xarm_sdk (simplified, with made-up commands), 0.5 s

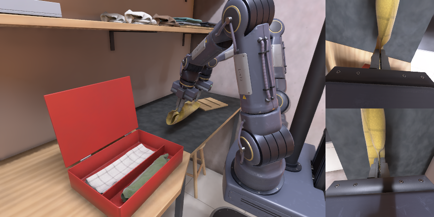R 431 -152 148, 27 -7 -96, 96 1 27, 4. L 431 30 149, 27 -4 -96, -96 0 -27, 2. Base. Camera 56 736 471, 51 -77 -38, -83 -56 2
right.set_servo_cartesian([431.0, -151.6, 148.5, 164.5, 4.3, 89.6])
right.set_gripper_position(30)
left.set_servo_cartesian([431.0, 30.2, 149.0, -164.6, -2.2, -90.5])
left.set_gripper_position(19)
base.move(0.0, 0.0, 0.0)

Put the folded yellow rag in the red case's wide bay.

right.set_servo_cartesian([427.7, -87.1, 185.2, 161.8, 7.7, 89.5])
right.set_gripper_position(0)
left.set_servo_cartesian([427.9, 95.0, 187.0, -162.0, -2.2, -90.6])
left.set_gripper_position(0)
base.move(0.0, 0.1, 0.0)
